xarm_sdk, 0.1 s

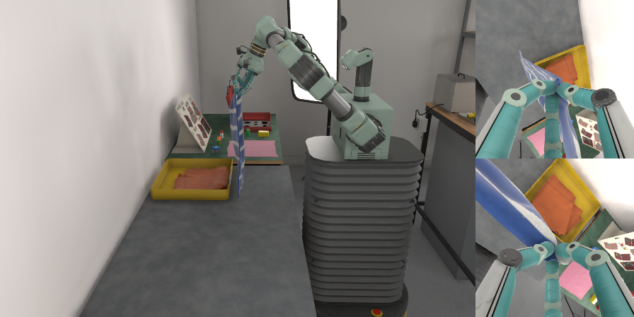R 509 -116 1215, 42 0 -91, 23 -97 11, 4, tips 0 -10 147, 6 6 146, -11 2 147. L 510 98 1214, 42 0 -91, 88 25 41, 4, tips 0 12 146, 10 0 147, -4 -6 145. Base. Camera 443 1637 1542, 5 -93 -37, -100 -4 -2
right.set_servo_cartesian([508.9, -116.3, 1215.4, 173.2, -24.0, 15.9])
right.set_gripper_position(24)
right.move_thumb(0.0, -9.7, 146.7)
right.move_index(6.5, 5.8, 146.0)
right.move_middle(-11.3, 2.5, 146.8)
left.set_servo_cartesian([510.1, 98.4, 1214.5, 155.9, 6.1, 103.1])
left.set_gripper_position(22)
left.move_thumb(0.0, 12.2, 145.6)
left.move_index(10.1, -0.2, 146.7)
left.move_middle(-3.5, -6.2, 145.3)
base.move(0.0, 0.0, 0.0)

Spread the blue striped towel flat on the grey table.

right.set_servo_cartesian([509.9, -114.9, 1215.3, 173.1, -24.0, 16.0])
right.set_gripper_position(145)
right.move_thumb(0.0, 13.7, 131.4)
right.move_index(-19.2, -10.8, 123.8)
right.move_middle(21.5, -12.4, 122.5)
left.set_servo_cartesian([511.2, 100.0, 1214.4, 156.0, 6.2, 103.2])
left.set_gripper_position(133)
left.move_thumb(0.0, -9.3, 132.6)
left.move_index(-21.4, 12.4, 122.0)
left.move_middle(19.6, 11.7, 123.5)
base.move(0.1, 59.6, 0.0)
